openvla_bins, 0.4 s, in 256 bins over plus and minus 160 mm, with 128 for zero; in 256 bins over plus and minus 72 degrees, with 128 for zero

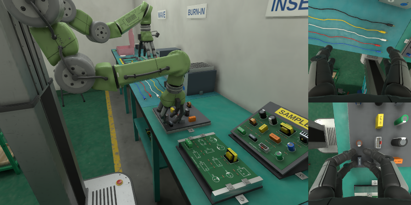R 66 67 715, -5 77 64, 96 -15 25, 15, tips 18 -16 147, 18 16 147, -18 16 147, -18 -16 147. L -46 -286 1057, 2 90 44, 46 38 -80, 126, tips 18 74 147, 18 -74 147, -18 -74 147, -18 74 147. Base. Camera 1227, -3 -90 -44

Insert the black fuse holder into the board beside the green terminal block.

128 132 130 128 128 128 30 128 128 128 128 128 128 128 128 128 128 128 128 128 128 128 128 128 128 255 128 128 128 128 128 128 128 128 128 128 128 128 128 128 128
